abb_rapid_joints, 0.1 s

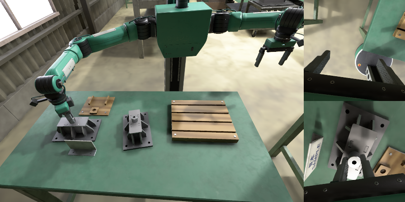R joints 80 66 -76 69 -95 93 -115, 620 -615 919, 0 0 -100, -89 -46 0, 29. L joints 100 75 -82 121 -78 104 -133, 450 384 1049, -1 0 -100, 0 -100 0, 110. Torso joints 581. Base. Camera 1129 -200 1476, -73 -2 -68, 3 100 -6
T_ROB_R: MoveAbsJ [80.1,66.2,-76.5,68.8,-95.2,92.7,-115.1], vmax, fine, tool0;
T_ROB_R: g_MoveTo 28.6;
T_ROB_L: MoveAbsJ [100.3,75.5,-81.9,120.5,-78.1,104.1,-133.3], vmax, fine, tool0;
T_ROB_L: g_MoveTo 110.0;
Set_torso [580.9];
Set_base [0.0,0.0,0.0];

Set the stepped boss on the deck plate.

T_ROB_R: MoveAbsJ [79.6,66.3,-76.5,69.0,-95.1,92.2,-115.0], vmax, fine, tool0;
T_ROB_R: g_MoveTo 0.5;
